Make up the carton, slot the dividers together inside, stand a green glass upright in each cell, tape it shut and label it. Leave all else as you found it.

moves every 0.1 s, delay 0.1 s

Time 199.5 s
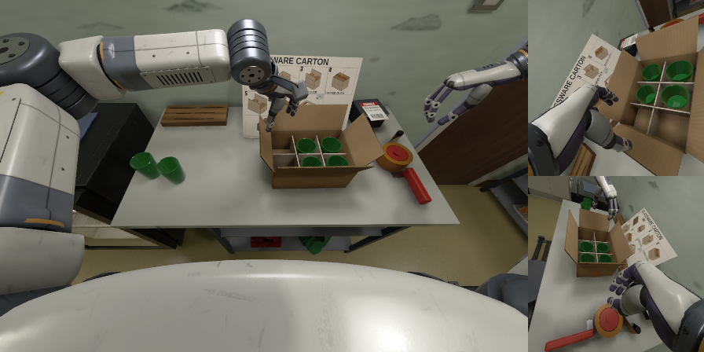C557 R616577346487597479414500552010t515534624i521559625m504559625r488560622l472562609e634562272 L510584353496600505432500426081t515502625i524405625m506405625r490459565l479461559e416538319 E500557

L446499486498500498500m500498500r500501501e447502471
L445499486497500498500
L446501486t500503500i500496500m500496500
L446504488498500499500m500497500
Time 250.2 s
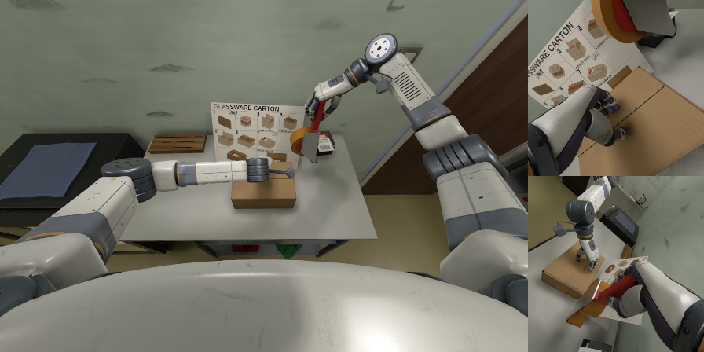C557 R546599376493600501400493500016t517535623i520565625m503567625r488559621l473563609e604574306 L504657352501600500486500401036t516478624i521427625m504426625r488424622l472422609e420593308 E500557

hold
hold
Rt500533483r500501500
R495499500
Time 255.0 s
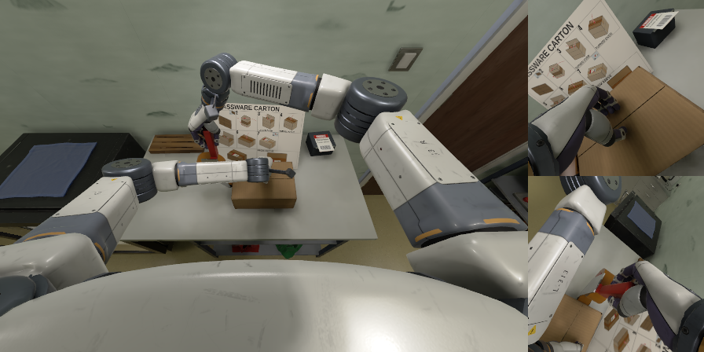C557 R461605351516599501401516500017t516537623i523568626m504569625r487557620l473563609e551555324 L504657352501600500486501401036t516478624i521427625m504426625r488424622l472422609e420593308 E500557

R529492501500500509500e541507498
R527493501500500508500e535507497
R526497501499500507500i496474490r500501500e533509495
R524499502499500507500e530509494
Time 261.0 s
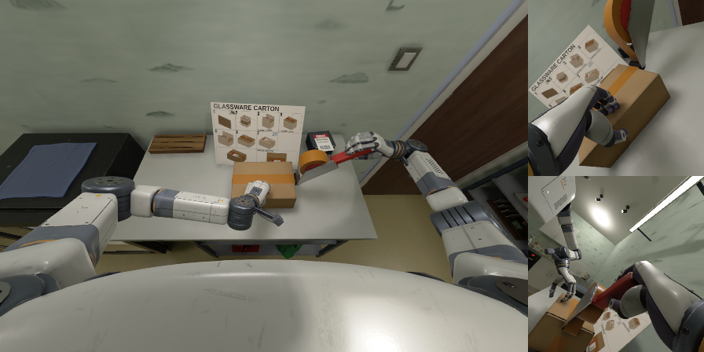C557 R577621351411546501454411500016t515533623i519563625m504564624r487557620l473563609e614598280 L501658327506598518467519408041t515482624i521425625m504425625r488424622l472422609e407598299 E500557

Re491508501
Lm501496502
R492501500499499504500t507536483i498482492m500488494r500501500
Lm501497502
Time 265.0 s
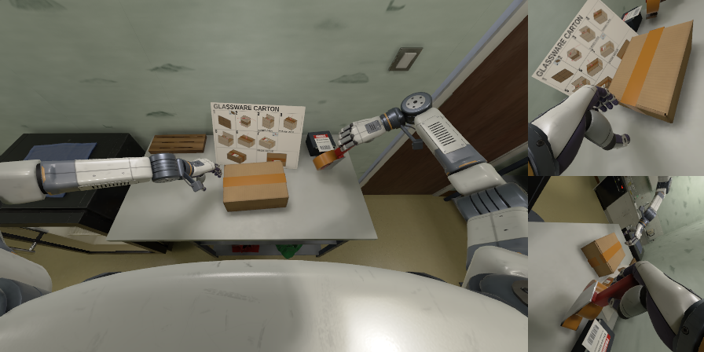C557 R580627365477593530407488466016t514534623i522564625m504566626r487558621l473563609e620585283 L446651343498600499441497420064t515493624i521413625m504413625r488413622l472411609e373562284 E500557

R501502499 L467502512497506502500
hold
R500499499501500500500r500501500
hold
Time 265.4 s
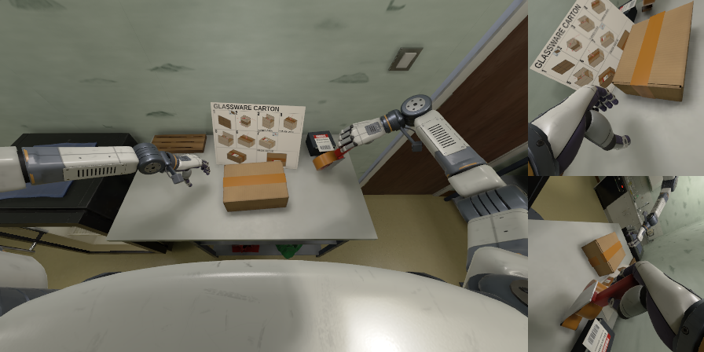C557 R580628365477592531407488466016t514534623i522564625m504566625r487557621l473563609e621585282 L435652347496600495435493424067t515494624i521412625m504412625r488412622l473411609e373554284 E500557

L500500499
R498491500499501502500r500499500 L500501499
R493476501497502503500 L501504497501499498500
R489465500494504506500 L504508494504499497500
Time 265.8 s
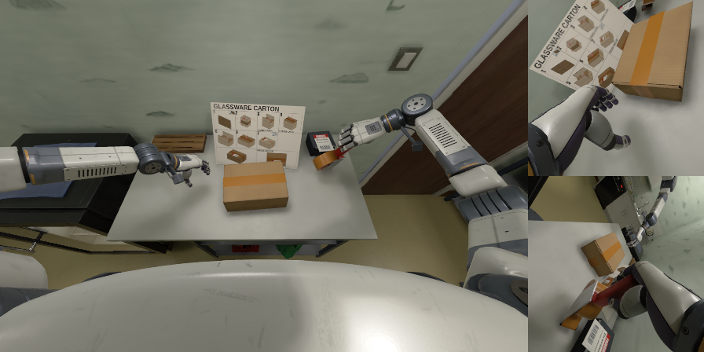C557 R580627365477592531407488466016t514534623i522564625m504566625r487558621l473563609e621585282 L435652347495600495435493424067t515494624i521412625m504412625r488412622l473412609e372554285 E500557

R486463496490505509500t507537481r500501500 L506513490506499495500
R485468491488506511500e502494502 L507516488508499494500
R485472489487506511500e503495500 L507517488508498493500
R486472489486507511500m501487494r500499500 L508517487508498493500
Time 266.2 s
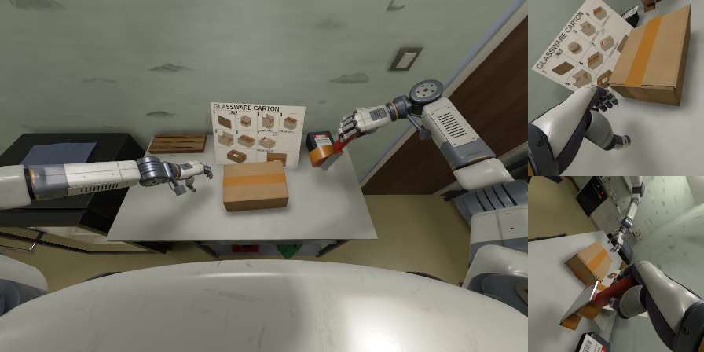C557 R575614363469593521407475475016t515534623i522564625m504566625r487558621l473563609e621583284 L437657344501600502436503423067t515494624i521412625m504412625r488412622l473412609e371561280 E500557

R487472489486507512500 L508517488508498493500
R487474490487506512500 L508517489509498494500
R488479490488506513500r500501500 L508517489508498494500
R493490491490505514500 L507514491506499495500
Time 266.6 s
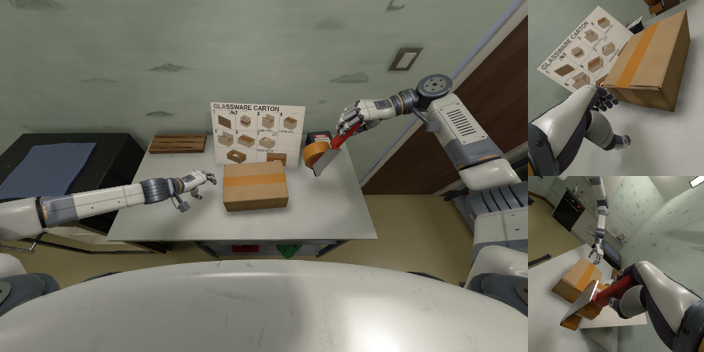C557 R569603359456590507410457490016t515534623i522564625m504566625r487557621l473563609e622582283 L441663340511598514439517422067t515494624i521412625m504412625r488412622l473412609e369574270 E500557

R500505491494504516500 L507511494504500497500
R506520493497504518500r500499500 L508509498
R510530494499503519500 L510507500501500500500
R511534495500503520500e492524489 L510506501
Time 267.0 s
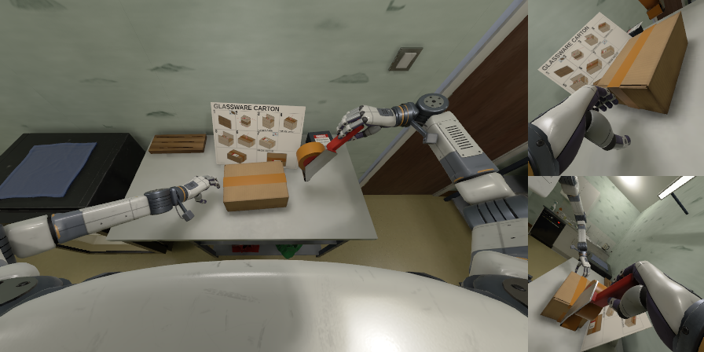C557 R568605355436577502423436501016t515534623i522564625m504566625r487558621l473563609e623587278 L445669337515597520441525423067t515494624i521412625m504412625r488412622l473412609e370584263 E500557

R511535494501503520500i498480493r500501500e489524492 L509506500
R507531494501503519500e484525495 L508505500
R500525494501502518500e478528498 L506504500
R492516496501501517500t506537480r500499500e477526500
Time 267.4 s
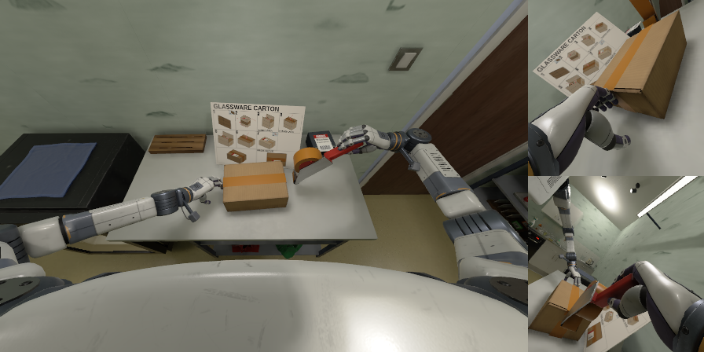C557 R570618353419558506442419503016t515534623i520564625m504565625r487558621l473563609e618597274 L448671338515597520441525423067t515494624i521413625m504412625r488412622l473412609e372587264 E500557

R485509497500500517500e476525501
R484503498500500514500e480519501 Li500498500
Rt509537481i500483493r500501500e487512501 L502500499500500500500
Rt512539481i500486494r500502501 L502501499
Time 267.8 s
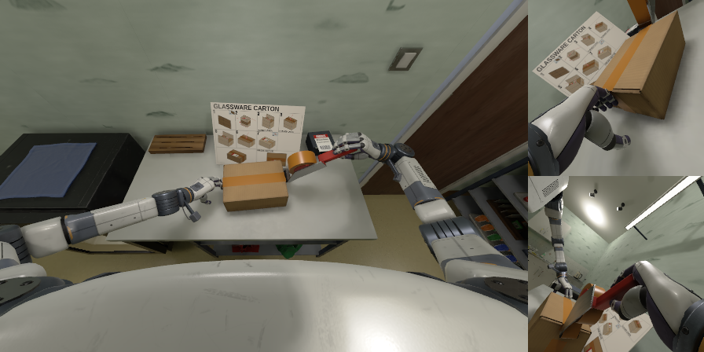C557 R566621352410543507458410503016t509531623i520561625m504565625r487557621l473563609e610606274 L448671338515597520441525423066t515495624i520415625m504412625r488412622l473412609e372588264 E500557

R495499499500499504500 L502501500i502496500
R496499499t514539481i500487495r501500500 Li502495500
R496499500500498505500r500501500
R494500507500496506500 Li502495500
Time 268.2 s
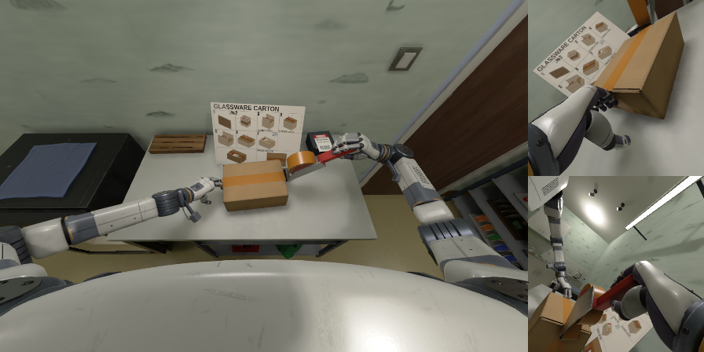C557 R566621352410543508457410503016t509532623i520561624m504565625r488558621l473563609e609607274 L448671338515597521442526423067t515495624i520414625m504412625r488412622l473412609e373588264 E500557

R492501513500495508500t515539480r500499499 Li503495500
R491500512 Li503494500
Rr500497499
R492499500499497506500 Li503493500
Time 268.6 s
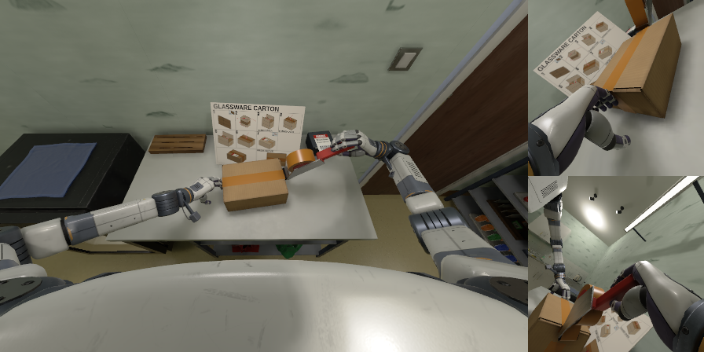C557 R565622356409541506459409501017t509531623i520560624m504565625r488558620l473563609e605606280 L448671338515597521442526423067t515495624i521414626m504412625r488412622l473411609e372588263 E500557

Rt516540480i500488496
Rr500501500
Li503494499
R492503500 Li503493499
R492509502499497506500t517541479m500488494r500499500
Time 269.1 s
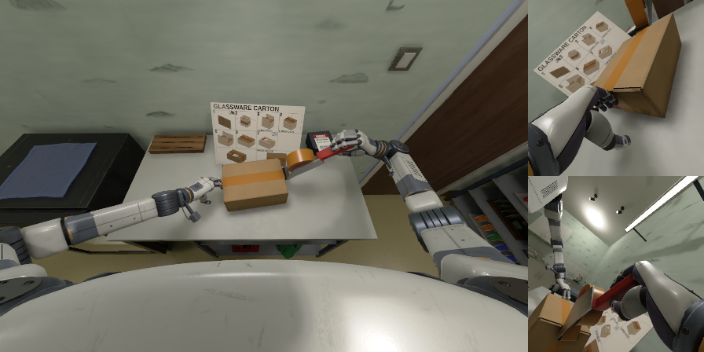C557 R565622356409541505459409501017t509531623i521560624m504565625r488557620l473563609e605606281 L448671338515597521442526423067t515495624i521413626m504412625r488412622l473411609e372588264 E500557

R491514505499496506500 Li503493499
R491517506499496506500
R490517506499496506500t517541479r500501500
R490517505499496506500 Li503492498
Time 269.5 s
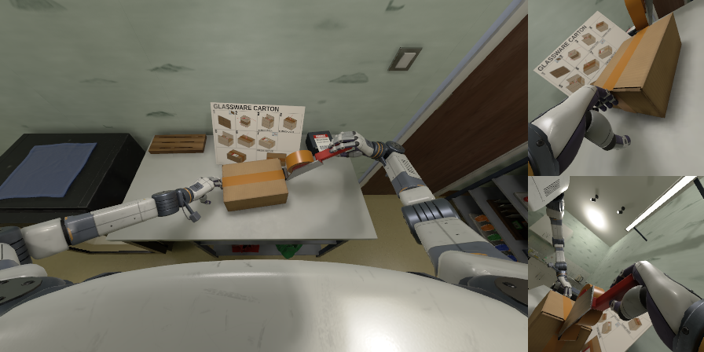C557 R565626358409541504459409500017t510531623i521560624m504565625r488556620l473563609e601605287 L448671338515597521442526423067t515495624i521413626m504412625r488412622l473411609e372588264 E500557

R494513505499496503500
R500505503499496496500t518541479r500499500
R506494501499497489500
R509484501499497486500 Li502492499
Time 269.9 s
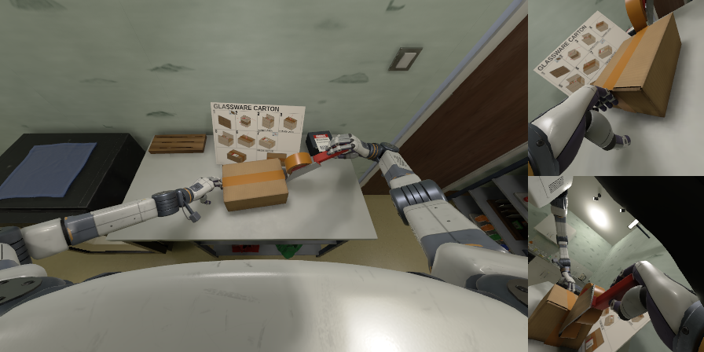C557 R566632361410544502456410499017t512532623i521562625m504565625r488557620l473563609e596600295 L448671338515597520442526423067t515495624i521413625m504412625r488412622l473411609e373588263 E500557

R506472501499498486500t511540478i499483494r500501500e529491486
R499462503500498485500t504539479i499481493m500493496r500502501 Li501495500
R493456503500497485500t499538479i499480493m500496498 Li501497500
R490452504501497485500t497538479r500499500
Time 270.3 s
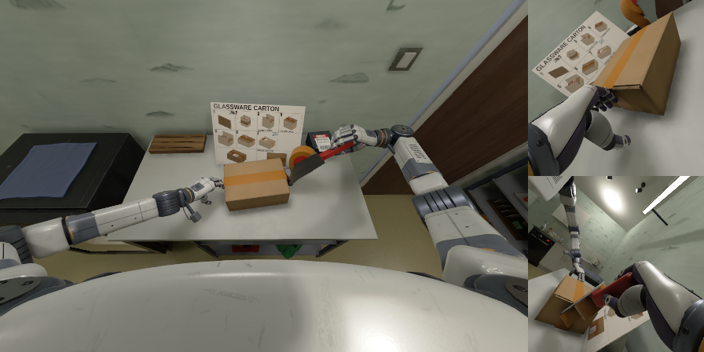C557 R568623361424564499436423498013t527534623i520564625m504558622r488557620l473563609e607597289 L449671338515597520442525423069t515495624i522408624m504412625r488412622l473411609e373588264 E500557

R490453504501498485500t497538479r500500499 Li501499500
R493457504502498485500 L500498500
R497466504503497485500t497538479r500501500 L497494500499500501500i500500501
R503483503506497486500r500498500 L491489501496499503500i499501501
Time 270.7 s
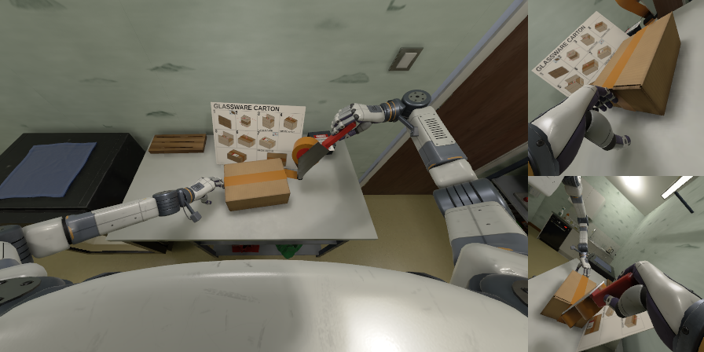C557 R565606363441581497420441494013t524534623i519565625m503560623r488557620l473563609e614588290 L449671338515597520441525423069t515495624i522408625m504412625r488412622l473411609e373588264 E500557

R508501503509496488500e505488502 L484485502494498504500i499503500
R513516503512496490500t498537479i501479492e507493497 L479481503492498505500i499504500
R516523502514495490500m501492497r500502501e507498493 L476478502491498506500
R518527500514495490500 L475477502491498507500
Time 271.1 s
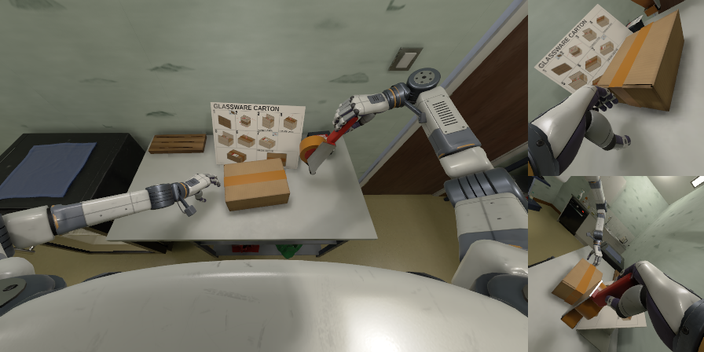C557 R568605365457590505410459484015t520534623i520565626m503563623r488556620l473563609e616582291 L443666338510599513442517420068t515495624i522411625m504412625r488412622l473411609e370578268 E500557

R518527501515496490500t501537480i499480493m501489496r500503501 L476477502490497507500
R518527501515496490500 L476477502490497507500
R516529499515496491500 L478479502492498506500
R516534495515497494500i498481493m501487494r500499499 L483484502494499504500
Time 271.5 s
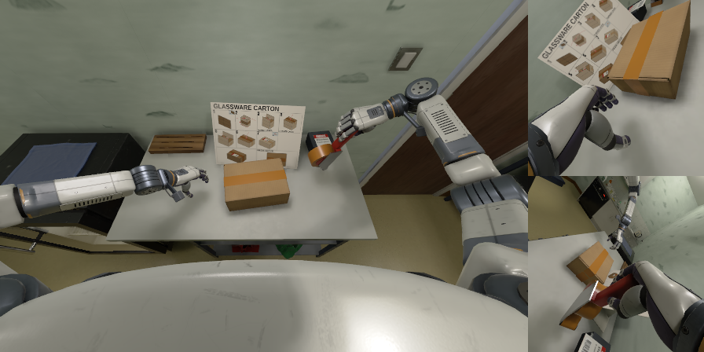C557 R575617366471593521407477472016t516534623i522565626m504566625r488559621l473563609e618584287 L433656339500600500444500417068t515495624i521412626m504412625r488412622l473411609e367564271 E500557

R512531493513498497500 L490490501496499502500e499487502
R507517495 L496495500e500493502
Rr500497499
L500501500499500500500
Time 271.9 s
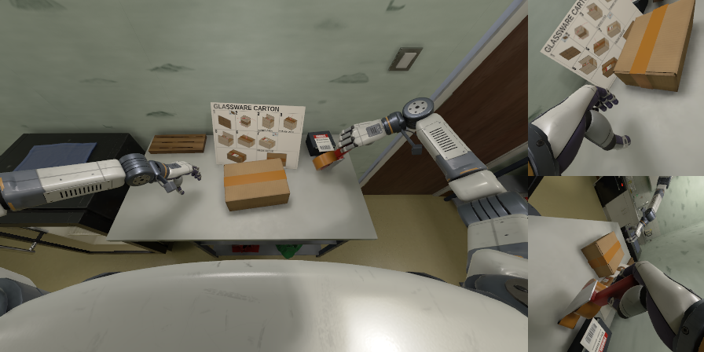C557 R581628365476590535407488466016t515534623i522565626m504566625r488558620l473563609e621587280 L428652339496600495445494416068t515495624i521412626m504412625r488412622l473411609e366559272 E500557

hold
Rr500502501
hold
hold
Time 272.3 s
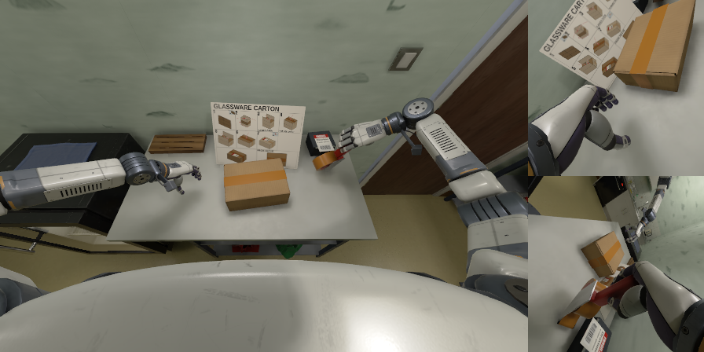C557 R581628365476590535407488466016t515534623i522565626m504566625r488555620l473563609e621587280 L428652339496600494445493417068t515495624i521412626m504412625r488412622l473411609e367559272 E500557

R500498499501500500500 L500499498
R499498499
R499498498
L500500499
